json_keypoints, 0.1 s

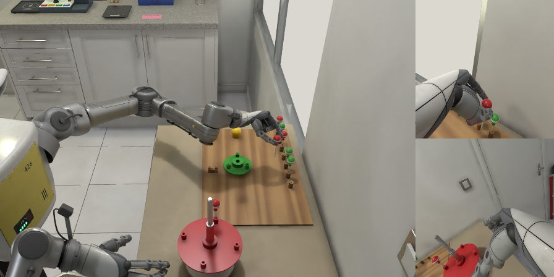R 509 -121 258, 43 73 -53, 85 -52 -2, 104, tips 9 -10 133, 25 112 135, 7 113 135, -11 113 131. L 777 459 175, 73 -25 -64, -50 -83 -24, 11, tips 15 -31 134, 17 -68 136, 7 -48 68, -11 -45 61. Base. Camera 752 -585 986, -16 76 -62, 98 20 0
{"right": {"points": [457.2, -208.1, 321.8, 456.5, -88.5, 259.2, 562.0, -152.9, 257.0], "thumb": [8.8, -10.0, 133.1], "index": [24.9, 112.2, 134.9], "middle": [6.5, 112.7, 135.3], "ring": [-11.4, 113.1, 131.3]}, "left": {"points": [689.4, 488.5, 251.6, 769.3, 446.1, 171.3, 784.5, 471.5, 178.8], "thumb": [15.4, -31.3, 134.3], "index": [17.3, -68.0, 135.6], "middle": [6.9, -48.0, 68.3], "ring": [-10.7, -45.4, 60.9]}, "base": [0.0, 0.0, 0.000]}

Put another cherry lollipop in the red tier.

{"right": {"points": [457.1, -208.1, 321.6, 456.4, -88.4, 259.0, 562.0, -152.9, 256.9]}, "left": {"points": [671.0, 447.8, 263.0, 747.9, 400.5, 183.4, 759.7, 415.9, 188.1], "thumb": [16.4, -47.1, 130.0], "index": [18.5, -52.4, 130.8], "middle": [6.9, -48.7, 67.3], "ring": [-10.7, -45.6, 60.7]}, "base": [0.0, 0.1, 0.000]}
